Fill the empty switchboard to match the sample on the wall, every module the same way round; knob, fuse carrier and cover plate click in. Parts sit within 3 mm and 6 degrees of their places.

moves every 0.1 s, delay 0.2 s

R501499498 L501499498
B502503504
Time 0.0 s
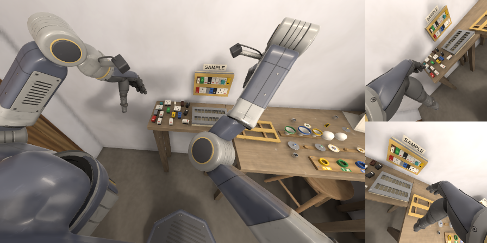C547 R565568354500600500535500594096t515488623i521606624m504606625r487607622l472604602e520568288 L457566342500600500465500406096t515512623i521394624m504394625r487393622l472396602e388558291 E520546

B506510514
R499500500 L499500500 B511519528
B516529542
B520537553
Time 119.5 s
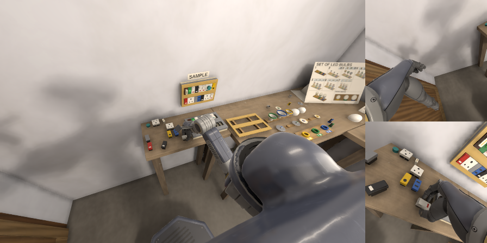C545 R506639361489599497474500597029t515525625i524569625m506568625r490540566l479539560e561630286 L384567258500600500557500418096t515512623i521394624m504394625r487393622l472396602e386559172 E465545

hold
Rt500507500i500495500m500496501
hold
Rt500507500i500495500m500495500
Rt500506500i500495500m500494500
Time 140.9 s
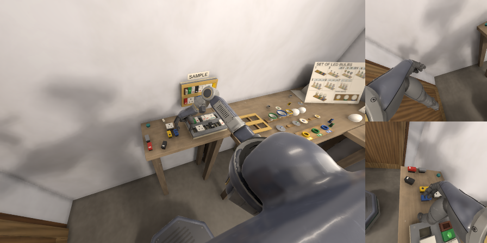C545 R503627365496597477402501520051t515514625i524580625m506580626r490541566l479540559e575605316 L384567257500600500557500418096t515512623i521394624m504394625r487393622l472396602e386559172 E465545

R460501481505526497500
R460501481505526496500
R460500482504526496500
R460500483504526496500
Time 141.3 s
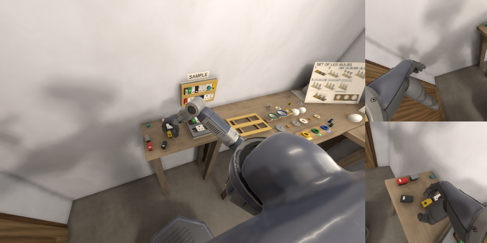C545 R483627356492599489421501561051t515514625i524580625m506580626r490541566l479539560e570611314 L384567257500600500557500418096t515512623i521394624m504394625r487393622l472396602e386559172 E465545

R463501484504525496500
R467501486503523496500e451492520
R474503488502518497500e459492514
R481508491502513498500
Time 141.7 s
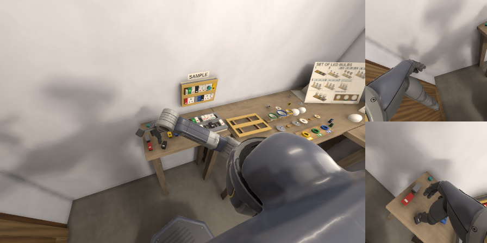C545 R465628349496600497450501587051t515514625i524580625m506580626r490541566l479539560e551611323 L384567257500600500557500418096t515512623i521394624m504394625r487393622l472396602e387559172 E465545

R490510495501508499500
R497510498
R501507500
hold
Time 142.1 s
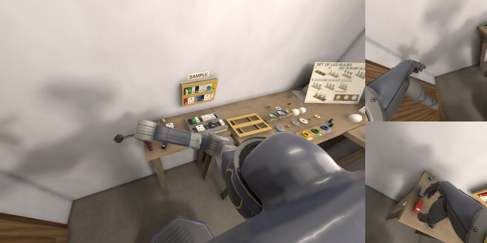C545 R456631345500600500469500595051t515514625i524580625m506580626r490541566l479539560e538609326 L384567257500600500557500418096t515512623i521394624m504394625r487393622l472396602e387559172 E465545

hold
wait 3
R502500500
hold
hold
